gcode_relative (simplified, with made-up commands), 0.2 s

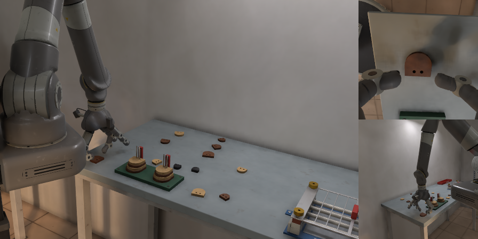R 327 271 24, 0 -1 -100, 90 43 0, 47, tips 0 -36 158, 30 125 157, 0 34 160, -30 125 157. Base. Camera -145 -922 638, 53 77 -35, 83 -55 5

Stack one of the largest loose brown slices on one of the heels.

G91 G1 X-0.1 Y0.0 Z-12.6 A0.0 B-0.1 C-0.4 S43.4
M100 (thumb) 0.0 3.3 0.0
M100 (middle) 0.0 -3.1 0.1
